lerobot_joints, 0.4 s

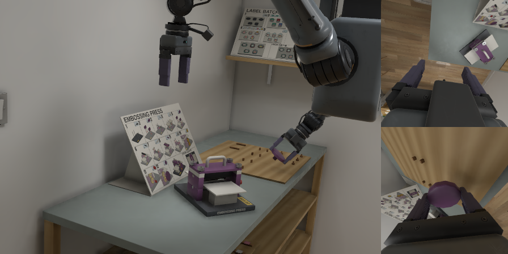R joints 43 98 -104 111 5 11 -11, 316 -447 930, 53 41 -74, -78 -12 -62, 72. L joints -23 139 34 114 -70 40 145, 432 315 1300, 0 0 -100, 0 -100 0, 94. Torso joints 626. Base. Camera -181 1391 1459, 44 -87 -23, -88 -47 8
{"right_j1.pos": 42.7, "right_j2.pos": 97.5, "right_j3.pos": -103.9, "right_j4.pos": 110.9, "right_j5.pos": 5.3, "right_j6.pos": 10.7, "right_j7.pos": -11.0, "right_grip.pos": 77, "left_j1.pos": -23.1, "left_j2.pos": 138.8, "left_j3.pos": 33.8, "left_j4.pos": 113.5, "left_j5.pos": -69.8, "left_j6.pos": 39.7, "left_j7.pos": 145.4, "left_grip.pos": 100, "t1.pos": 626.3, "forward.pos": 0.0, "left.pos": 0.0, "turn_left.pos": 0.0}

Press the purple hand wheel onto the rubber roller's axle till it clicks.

{"right_j1.pos": 37.3, "right_j2.pos": 91.6, "right_j3.pos": -105.8, "right_j4.pos": 117.3, "right_j5.pos": 18.5, "right_j6.pos": 9.7, "right_j7.pos": -52.8, "right_grip.pos": 67, "left_j1.pos": -23.1, "left_j2.pos": 138.8, "left_j3.pos": 33.8, "left_j4.pos": 113.5, "left_j5.pos": -69.8, "left_j6.pos": 39.7, "left_j7.pos": 145.4, "left_grip.pos": 100, "t1.pos": 626.3, "forward.pos": 0.1, "left.pos": 0.1, "turn_left.pos": 0.0}
